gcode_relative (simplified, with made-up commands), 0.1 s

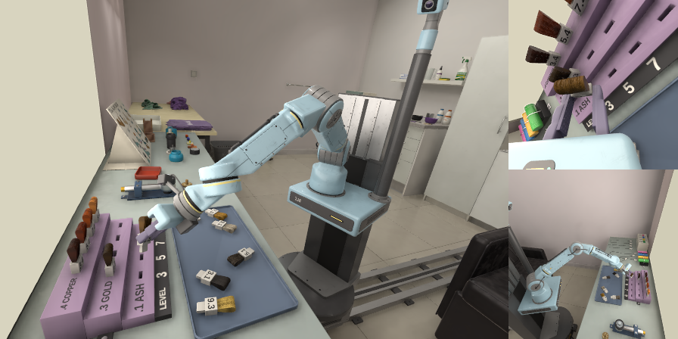R 816 13 875, 65 -36 -67, -74 -50 -45, 28. Base. Camera 983 475 1215, -66 -66 -35, -73 68 9

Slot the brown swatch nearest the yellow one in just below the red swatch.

G91 G1 X11.1 Y-14.0 Z-0.9 A-6.1 B2.2 C7.7 S18.2
